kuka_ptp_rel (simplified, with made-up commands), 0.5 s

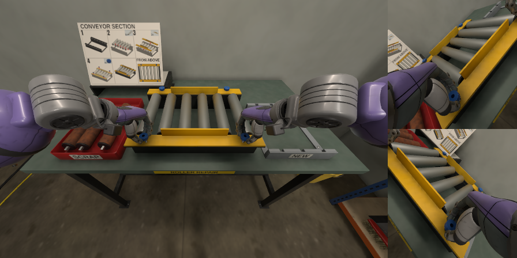R joints 133 67 -106 135 59 -61 57, 452 -168 125, 0 -1 -100, 94 34 -1, 20, tips 15 29 124, 24 64 125, 7 64 125, -10 42 56. L joints 93 65 -61 135 57 -75 48, 453 164 125, 0 0 -100, -94 34 0, 20, tips 15 -29 124, 24 -64 125, 7 -64 125, -10 -42 56. Torso joints 368. Base. Head 0 47. Camera 184 0 447, 68 0 -73, 0 -100 0

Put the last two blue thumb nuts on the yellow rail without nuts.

R: PTP_REL {A1 -1.47, A2 -0.19, A3 -0.44, A4 -0.14, A5 -2.00, A6 0.66, A7 0.75}
R: GRIP(14.3)
R: SET_thumb({thumb_x -1.4, thumb_y -15.7, thumb_z 4.5})
R: SET_index({index_x 1.0, index_y 8.4, index_z 2.0})
R: SET_middle({middle_x 0.3, middle_y 8.0, middle_z 2.8})
L: PTP_REL {A1 -1.37, A2 0.03, A3 -0.57, A4 -0.10, A5 -1.68, A6 1.01, A7 0.19}
L: GRIP(13.7)
L: SET_thumb({thumb_x -1.3, thumb_y 15.7, thumb_z 5.0})
L: SET_index({index_x 1.5, index_y -8.3, index_z 2.1})
L: SET_middle({middle_x 0.3, middle_y -8.4, middle_z 2.9})
